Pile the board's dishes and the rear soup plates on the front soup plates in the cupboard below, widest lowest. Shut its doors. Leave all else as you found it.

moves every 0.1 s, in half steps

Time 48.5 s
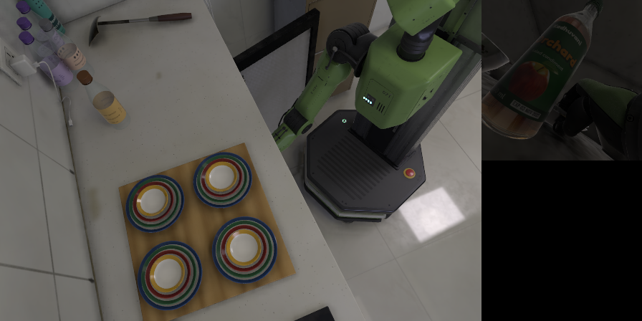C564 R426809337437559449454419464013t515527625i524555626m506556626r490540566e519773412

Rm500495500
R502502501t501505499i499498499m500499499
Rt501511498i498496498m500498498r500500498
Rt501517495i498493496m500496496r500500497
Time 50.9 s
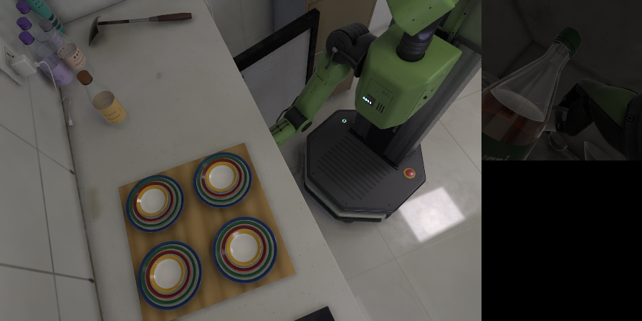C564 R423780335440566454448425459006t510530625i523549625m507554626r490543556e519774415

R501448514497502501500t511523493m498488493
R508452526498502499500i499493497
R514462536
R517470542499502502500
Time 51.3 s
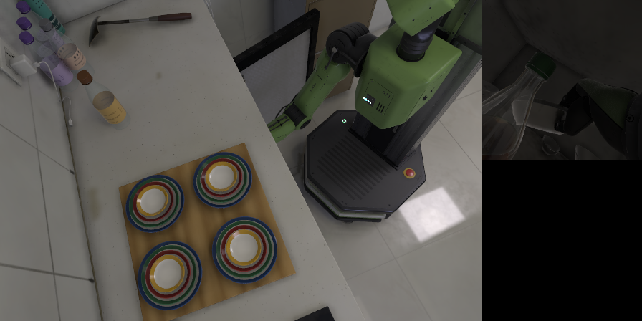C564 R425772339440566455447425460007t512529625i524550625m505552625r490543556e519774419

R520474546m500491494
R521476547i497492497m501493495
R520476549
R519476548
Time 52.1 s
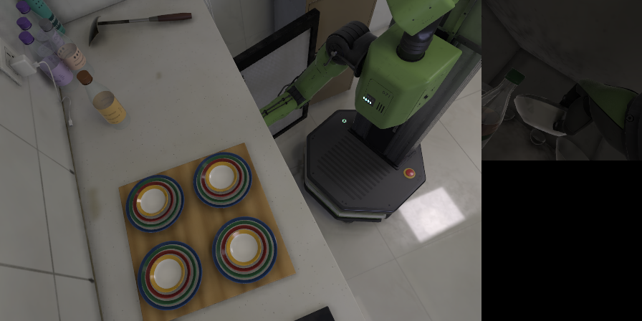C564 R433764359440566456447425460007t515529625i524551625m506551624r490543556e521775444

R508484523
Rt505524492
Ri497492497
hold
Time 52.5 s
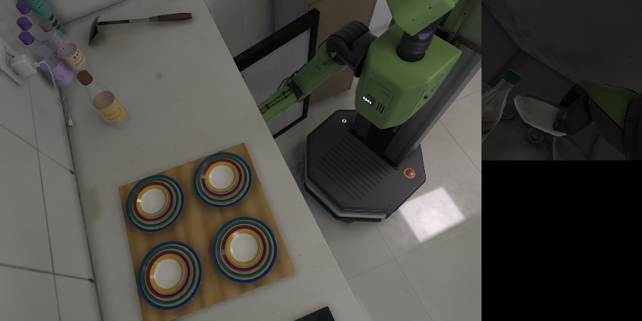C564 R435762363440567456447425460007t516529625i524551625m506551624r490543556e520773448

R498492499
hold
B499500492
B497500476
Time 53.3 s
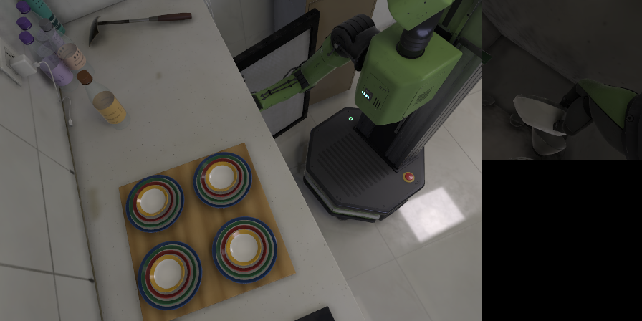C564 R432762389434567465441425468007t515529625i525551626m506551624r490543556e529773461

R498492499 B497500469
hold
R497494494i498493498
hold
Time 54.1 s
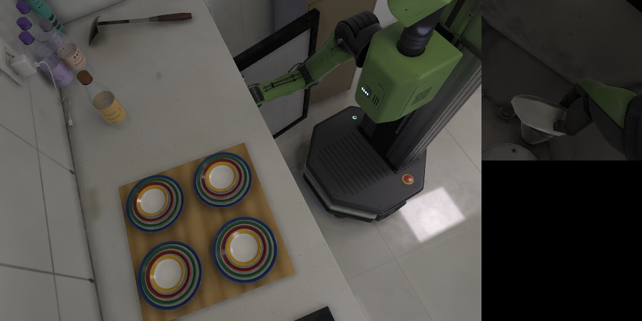C564 R431762398432567469440425472008t515528625i525552626m506551624r490543556e532774464

Ri497493497
Rt506525492i498494498
hold
R500498500500500500500
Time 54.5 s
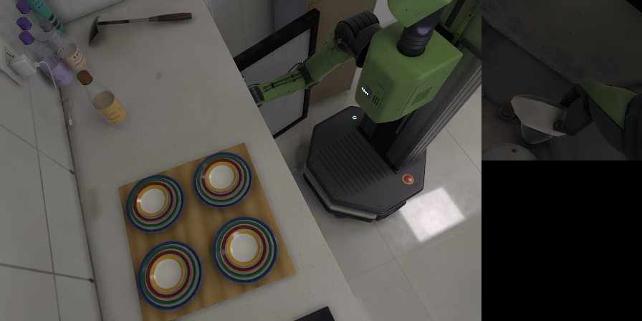C564 R431762398432567469440425472008t515528625i525552626m506551624r490543556e532774464

R500502500i497491497
R497522501497496505500
R495542501495492509500i497490496
R494556503496494507500
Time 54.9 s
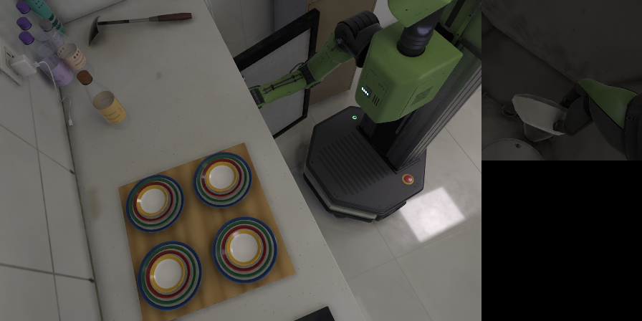C564 R431766398432566467441425471008t515528625i524552626m506551624r490543556e535774465

R496554502497494505500i497492497
R508548507497494505500i498494498
R518542513498494503500i498494498
R522542515499494502500i498491497
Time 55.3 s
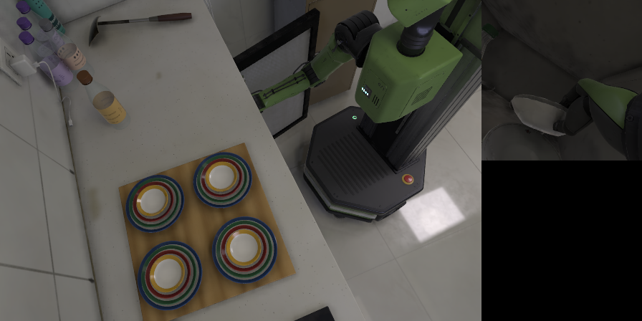C564 R433780400432564463444423469008t515528625i525552626m506551624r490543556e539775467

R520542514
R516544512497496501500i497490496
R514546508i497491497
R509544505499498502500i498494498
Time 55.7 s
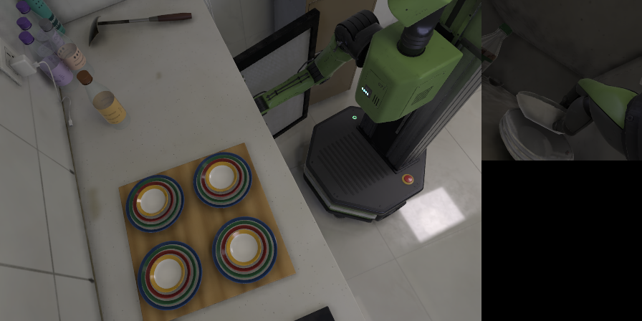C564 R437788403433564461445423468006t516528625i524549625m506550624r490543556e544775469

R505540503i498496498m499493496
R503534499t503524492
R501530498t502519495i499497499m499495498
R500516500t501507499i500499500m500499500
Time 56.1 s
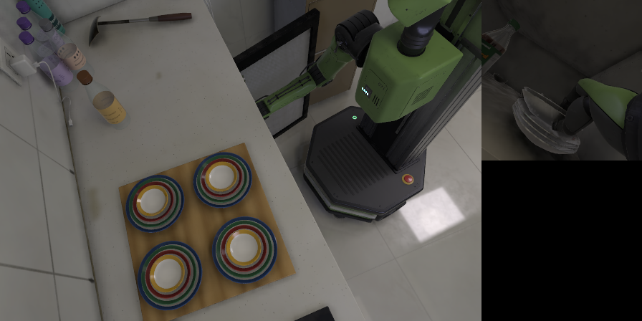C564 R438798403433563461446422468005t517528625i524548625m505549623r490543556e546776467

R500506500t500499500i501502501m501502501
Rt500498499i500503500m501503500
Rt500497499i501506501m500504500
Rt500496500i501506501m500505500
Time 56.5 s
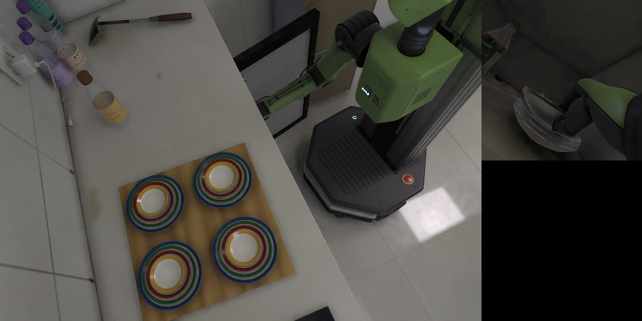C564 R438798403433563461446422468008t517527625i524550625m506552623r490543556e545777466

Rt499497500i501514500m500508501r500498504
Rt499498500i499509499r500499505
Rt498499499i499509499m500505501r500499505
Rt498500499i500503499r500499506
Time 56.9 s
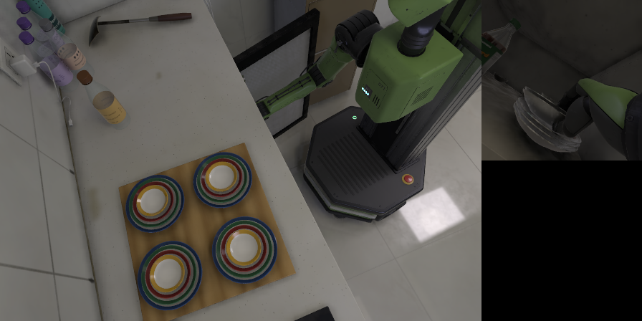C564 R438798403433563461446422468017t516527625i524559625m506559624r490542560e545777466

Rr500499505
Rt498499500m500501501r500499504
hold
hold
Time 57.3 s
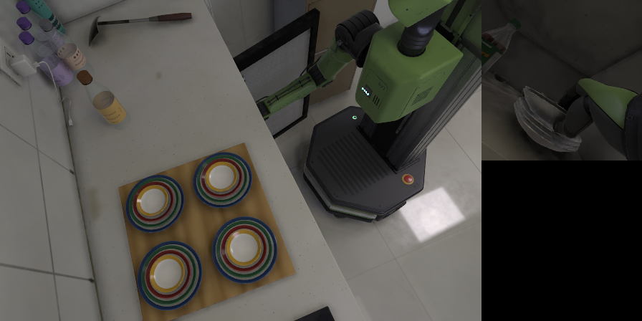C564 R438798403433563461446422468017t516529624i524561625m506561625r490540565e546777466

Rt498498501r500500501
hold
R502500504t498493501i500505501m500505500
R509492508500498500500t498492500
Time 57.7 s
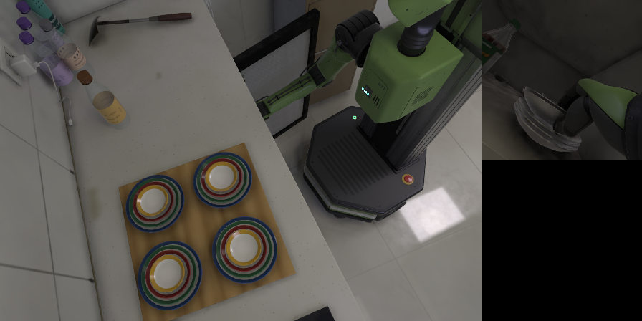C564 R438798403433563461446422468019t515528625i524562625m506562625r490540566e546776467

R515488511500496500500t498491500i500504500
R516488512500496500500
R516488512500496500500t499494500
R518488513501496498500t500495500
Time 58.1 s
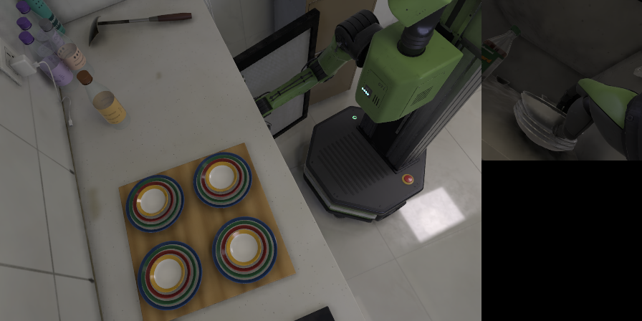C564 R442795406434563459446423467030t513521624i524566625m506566625r490540566e547775472

R519482511504498493500
R520470505509504484500t501502500
R520462498515510478500t501503500
R517456494512514479500t502504500
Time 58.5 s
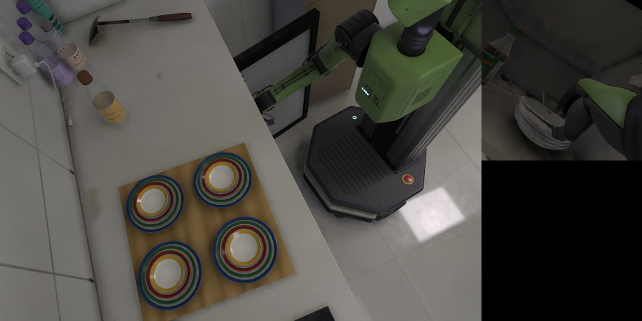C564 R446791407439570463440429464033t513518624i524566625m506566625r490540566e548773477

R511464493509512484500t501506500
R505482496505506491500t501508500
R503496499
hold
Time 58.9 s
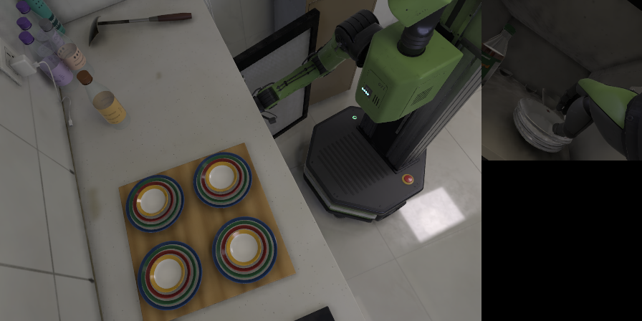C564 R448786406444578471431437465026t515525624i524566625m506566625r490540566e547773476

R500500500
B500500504
B500500518
B500500535
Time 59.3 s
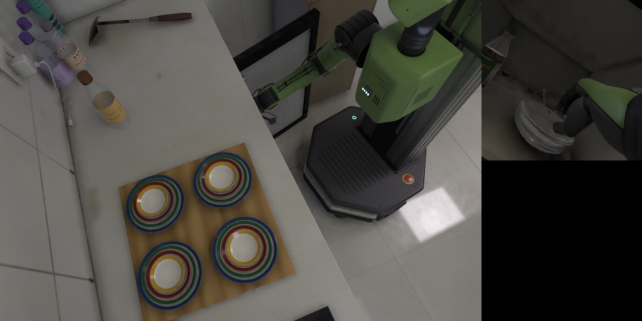C564 R448786404445578470432437463023t515527624i524566625m506566625r490540566e546773475

R499500497 B500500546
B499500544
B499500531
B500500513
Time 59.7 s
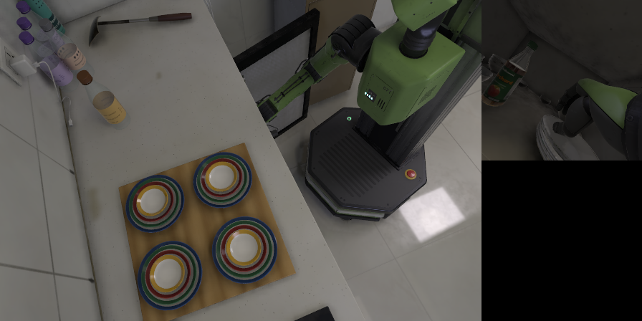C564 R450786385449578464436437455023t515527624i524566625m506566625r490540566e539773469

R501500503
hold
hold
hold
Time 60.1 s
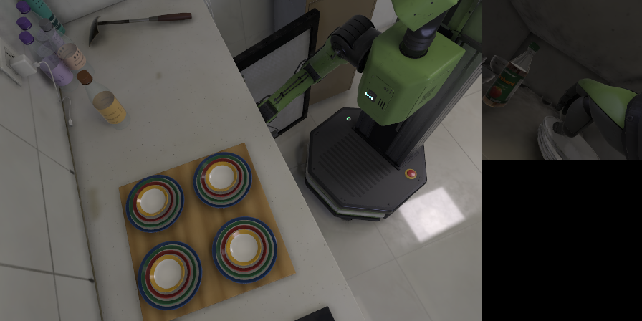C564 R450786385449578464437437455023t515527624i524566625m506566625r490540566e539773469

hold
R501498482481504489500t500494500i500506500m500506500
R503494463459510479500t500485500i500515500m500515500
R503490451447512472500t500485500i500516500m500515500
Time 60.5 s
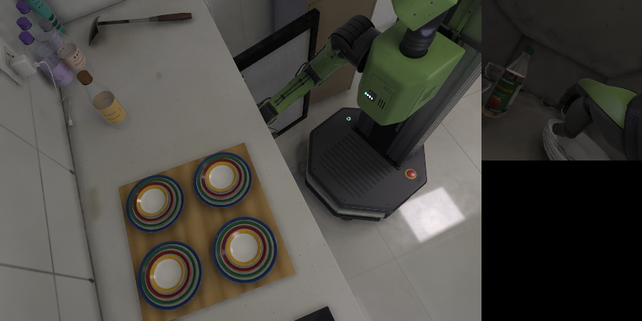C564 R451785383452577457432437463029t515525624i524569625m506569626r490540566e540775465

R503486451445512471500t500489500m500511500
R503482451444510473500
R502480448444508473500
R504478449445508471500
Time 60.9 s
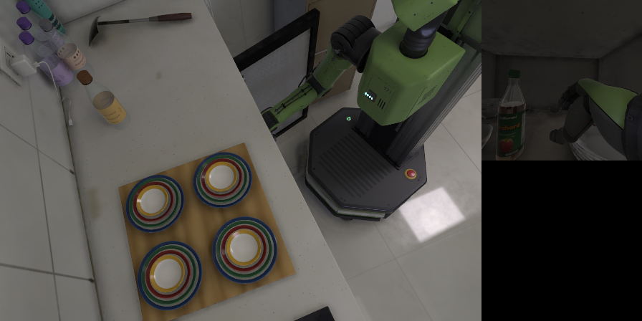C564 R452782371463563432417444494056t515512624i524582625m506582626r490540566e543779454

R503476451445508471500
R502476453444506470500
R503474451444506470500
R505472452445504471500
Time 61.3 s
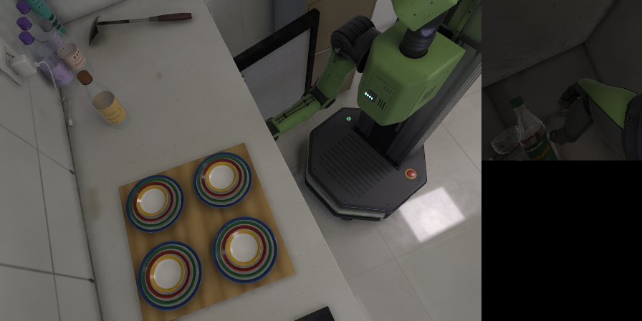C564 R453776359470537412407467518056t515511624i524583625m506583626r490540566e545781442

R504470454445504471500
R503470458447502472500
R503472463454502476500
R503484479474500485500
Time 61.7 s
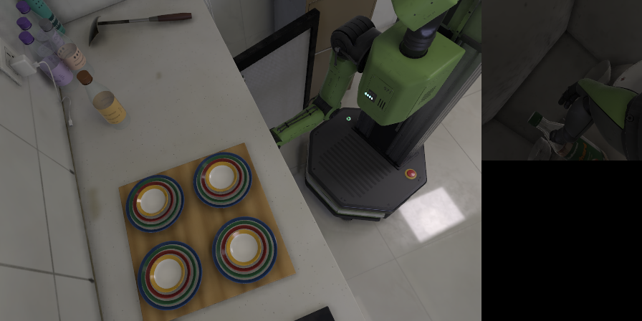C564 R454767348473503404404500527056t515511624i524583625m506583626r490540566e548782431

R502494492491500495500
R500500500
hold
R499500497
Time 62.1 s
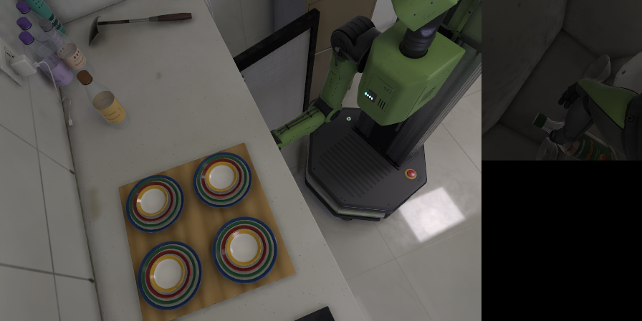C564 R454766347473500404404503527056t515511624i524583625m506583626r490540566e548782430

R496500484
R488500468t500504500i500496500m500496500
R484502459t500507499i499497500m500497499r500500499
R485500457500498500500t500504500i500497500m500497500r500500499
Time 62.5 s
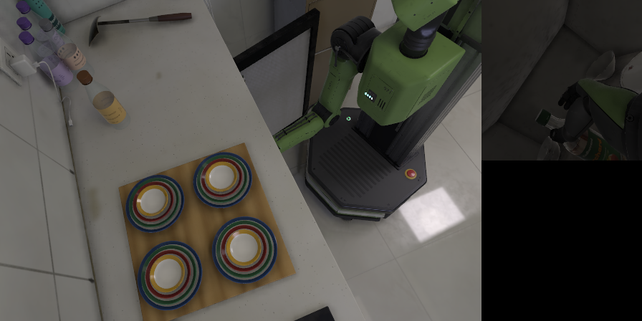C564 R451766340473500404404503527049t515516624i524580625m506580625r490540566e546781424

R489498464t500506499i500497500m500497499
R492498470t501512499i500493500m500493499r500500497
R494500474t500499500i500499500m500499500r500500501
R495500476
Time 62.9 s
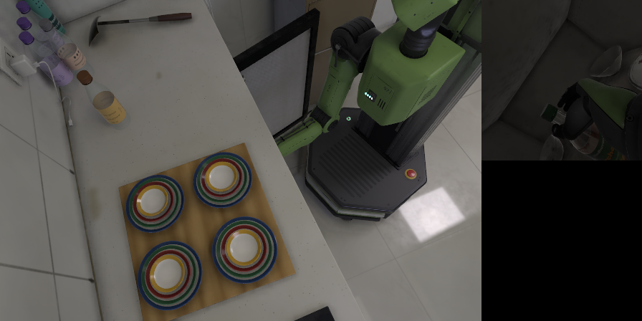C564 R450766334474500403403503526039t516521624i524576625m506576625r490540565e544780417

R496500486500500500500r500500502
hold
Rm500501500
Rt500504500i500496500m500496500
Rt500505500m500495500
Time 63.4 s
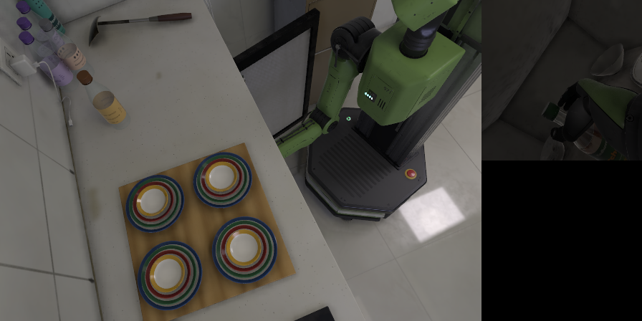C564 R449766333474500403403503526046t515516624i524577625m506577625r490540566e543779416

Ri500495500
Rt500504500i500496500m500495500
Rt500504500i500496500m500495500
Ri500496500m500495500
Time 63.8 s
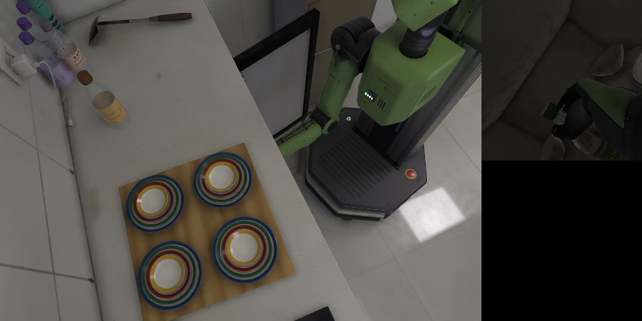C564 R449766333474500403403503526033t515523624i524571625m506570625r490540566e543779416

Rt500503500i500496500m500495500
Rt500504500i500496500m500495500
Ri500496500m500495500
Rt500504500i500496500m500495500
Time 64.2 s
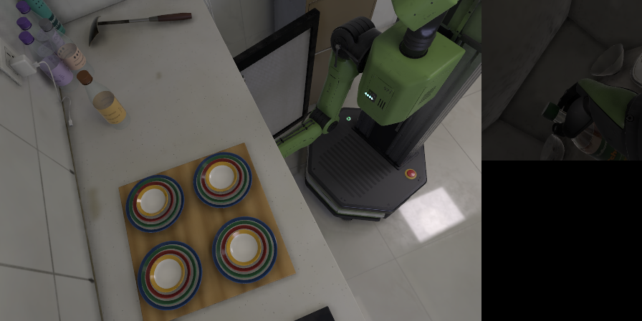C564 R449766333474500403403503526025t515525624i524566625m506564625r490540566e543779416

Rt500499500i500496500m500495500
Ri500496500m500498500
Ri500496500m500501500
Ri500496500
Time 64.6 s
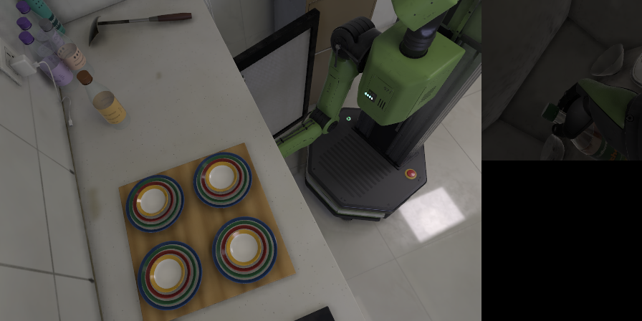C564 R449766333474500403403503526023t515523625i524562625m506562626r490540566e543779416

Ri500496500
Ri500495500
Ri500495500
Rt500506499i499499499m500498499
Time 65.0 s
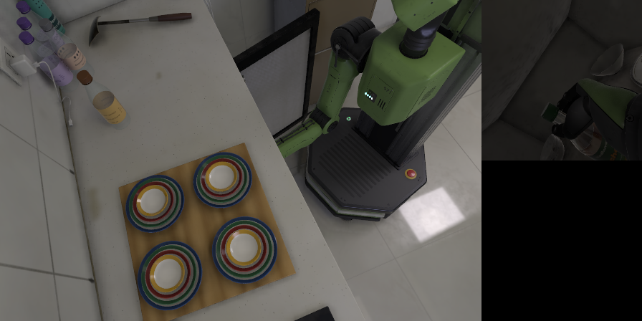C564 R449766333474500403403503526023t515523625i524558626m506563626r490540566e543779416

Rt501515497i499495498m500494498r500500498
Rt502523494i498492496m499490496r500500497
Rt502524493i498489496m499490496
Ri497487495m499489495r500500497
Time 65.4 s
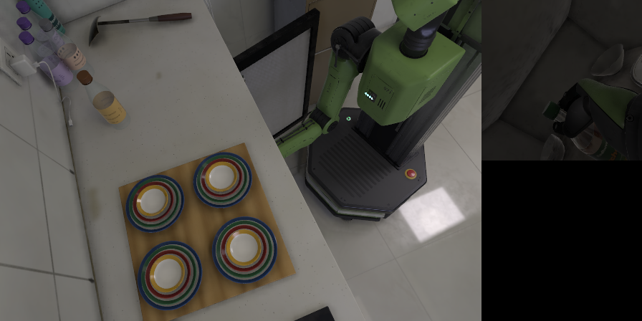C564 R449766333474500403403503526016t516528624i524558625m506561625r490540563e543779416

Rr500500497
hold
Rm500490496r500500497
R500500500
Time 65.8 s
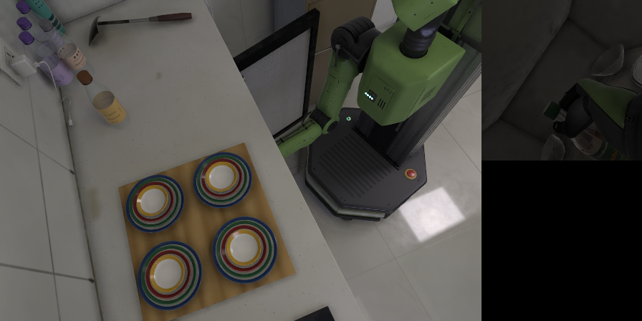C564 R449766333474500403403503526015t515529624i523557625m506560624r490540560e543779416

R500494500
R501488505t501520494r500501497
R505488519i499490497m499492497
R510490531t500507499i500494499m500498500r500501498
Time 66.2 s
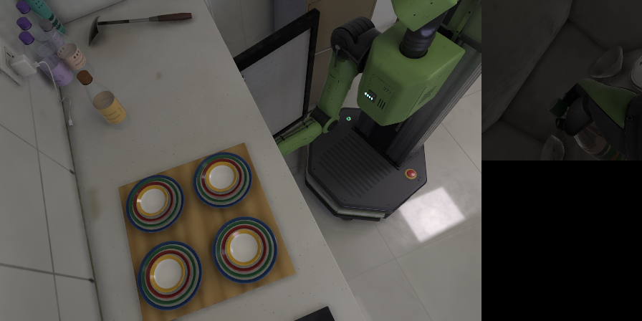C564 R450765335474500403404503526000t514538622i522551623m506552621r490542557e544780417

R511494536r500501499
R512494539499502502500t502507498i499495498
R512494539t502511496i499494497m500499499r500501499
R511496536t503513495i499493497m500497498
